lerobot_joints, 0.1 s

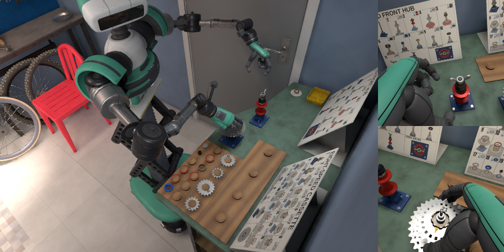R joints 82 39 -109 119 24 -60 135, 441 -1 134, 12 52 -85, 94 -33 -7, 81, tips 15 -1 124, 24 97 125, 6 93 125, -10 42 58, -22 41 53. L joints 45 59 -39 101 79 -60 25, 525 213 251, -8 -42 -90, -98 19 -1, 40, tips 15 -9 117, 15 -85 118, 6 -43 75, -9 -40 66, -21 -39 60. Torso joints 382. Base. Camera 567 -792 995, -26 62 -74, 95 28 -10
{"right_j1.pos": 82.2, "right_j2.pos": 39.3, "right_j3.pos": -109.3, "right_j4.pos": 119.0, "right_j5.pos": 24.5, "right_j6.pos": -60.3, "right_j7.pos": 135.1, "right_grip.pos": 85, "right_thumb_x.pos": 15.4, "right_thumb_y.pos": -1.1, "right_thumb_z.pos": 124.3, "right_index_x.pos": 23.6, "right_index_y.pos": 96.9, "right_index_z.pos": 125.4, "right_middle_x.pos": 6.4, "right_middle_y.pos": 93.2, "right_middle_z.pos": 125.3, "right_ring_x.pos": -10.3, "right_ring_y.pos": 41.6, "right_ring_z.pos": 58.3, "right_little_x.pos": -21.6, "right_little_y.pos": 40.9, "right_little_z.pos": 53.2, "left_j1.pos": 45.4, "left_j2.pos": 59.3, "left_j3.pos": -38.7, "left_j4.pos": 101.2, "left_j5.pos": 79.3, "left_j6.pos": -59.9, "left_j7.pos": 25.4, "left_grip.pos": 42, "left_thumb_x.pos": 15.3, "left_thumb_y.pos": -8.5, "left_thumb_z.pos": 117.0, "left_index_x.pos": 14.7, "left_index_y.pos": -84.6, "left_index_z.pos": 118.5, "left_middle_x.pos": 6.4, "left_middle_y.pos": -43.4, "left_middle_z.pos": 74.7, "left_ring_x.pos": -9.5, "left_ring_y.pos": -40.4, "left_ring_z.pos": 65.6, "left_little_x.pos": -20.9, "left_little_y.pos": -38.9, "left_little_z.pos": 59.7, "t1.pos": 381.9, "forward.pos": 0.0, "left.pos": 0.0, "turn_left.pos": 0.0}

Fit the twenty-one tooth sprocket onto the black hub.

{"right_j1.pos": 82.3, "right_j2.pos": 39.3, "right_j3.pos": -109.3, "right_j4.pos": 119.0, "right_j5.pos": 24.5, "right_j6.pos": -60.3, "right_j7.pos": 135.1, "right_grip.pos": 70, "right_thumb_x.pos": 15.4, "right_thumb_y.pos": 0.9, "right_thumb_z.pos": 124.3, "right_index_x.pos": 23.6, "right_index_y.pos": 95.9, "right_index_z.pos": 125.4, "right_middle_x.pos": 6.5, "right_middle_y.pos": 92.8, "right_middle_z.pos": 125.3, "right_ring_x.pos": -10.5, "right_ring_y.pos": 41.9, "right_ring_z.pos": 58.2, "right_little_x.pos": -21.1, "right_little_y.pos": 40.9, "right_little_z.pos": 53.1, "left_j1.pos": 45.4, "left_j2.pos": 59.3, "left_j3.pos": -38.7, "left_j4.pos": 101.2, "left_j5.pos": 79.3, "left_j6.pos": -59.9, "left_j7.pos": 25.4, "left_grip.pos": 42, "left_thumb_x.pos": 15.8, "left_thumb_y.pos": -9.0, "left_thumb_z.pos": 117.0, "left_index_x.pos": 15.1, "left_index_y.pos": -84.1, "left_index_z.pos": 118.0, "left_middle_x.pos": 6.4, "left_middle_y.pos": -43.4, "left_middle_z.pos": 74.6, "left_ring_x.pos": -9.5, "left_ring_y.pos": -40.4, "left_ring_z.pos": 64.6, "left_little_x.pos": -20.7, "left_little_y.pos": -38.8, "left_little_z.pos": 59.7, "t1.pos": 381.9, "forward.pos": 0.0, "left.pos": 0.0, "turn_left.pos": 0.0}
